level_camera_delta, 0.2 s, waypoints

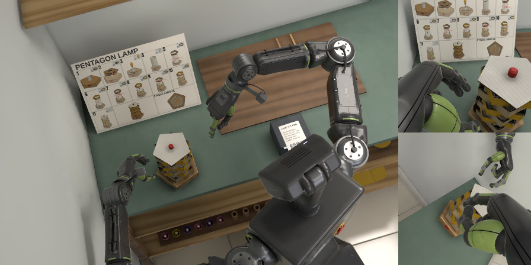R -58 1472 801, 1 100 2, -80 2 -60, 0, tips 33 79 94, 29 109 121, 5 40 64, -10 38 59, -22 38 55. L -315 1545 675, 51 82 27, 47 0 -88, 45, tips 15 -17 124, 23 -77 126, 7 -77 125, -10 -40 66, -21 -39 59. Base. Camera 1740, -8 88 46, 100 9 0

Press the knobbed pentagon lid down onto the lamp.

R539514504498489502500i500500500m500500500r500499500l501500500 L521461472498507503499t500500500i500500500m500500500r500500500l500500500 B500500500
